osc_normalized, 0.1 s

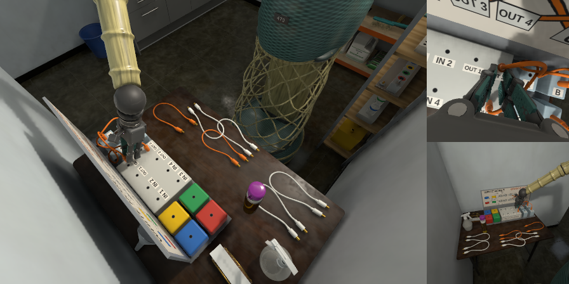R 890 -138 126, 40 -2 -92, -8 -100 -1, 15. Base. Camera 951 336 801, -36 -35 -86, -65 76 -4

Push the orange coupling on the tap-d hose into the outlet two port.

[0.004, -0.001, -0.010, 0.000, 0.000, 0.000, 1.00, 0.000, 0.000, 0.000]
